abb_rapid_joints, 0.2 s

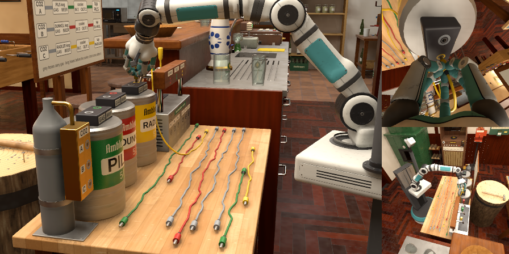R joints -27 33 62 -33 67 63, 754 215 319, 53 -30 -80, 72 -35 60, 10, tips 0 -13 142, 12 -4 143, 9 9 143, -9 10 143, -12 -4 143. Torso joints 513. Base. Camera -281 1355 547, 56 -79 -27, -82 -58 0
MoveAbsJ [-27.2,32.8,61.9,-33.4,66.6,62.5], vmax, fine, tool0;
g_MoveTo 10.0;
Set_thumb [0.0,-12.8,142.3];
Set_index [11.6,-4.2,142.5];
Set_middle [9.2,9.4,143.1];
Set_ring [-9.1,9.5,143.5];
Set_little [-11.6,-4.2,143.0];
Set_torso [512.7];
Set_base [0.0,0.0,0.0];

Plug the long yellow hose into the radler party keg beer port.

MoveAbsJ [-27.1,32.9,61.9,-33.1,66.5,62.4], vmax, fine, tool0;
g_MoveTo 0.0;
Set_thumb [0.0,-3.0,136.4];
Set_index [-4.3,1.4,131.8];
Set_middle [-3.4,-4.1,131.5];
Set_ring [3.4,-4.3,131.2];
Set_little [4.8,1.7,131.4];
Set_base [0.0,-0.1,0.0];
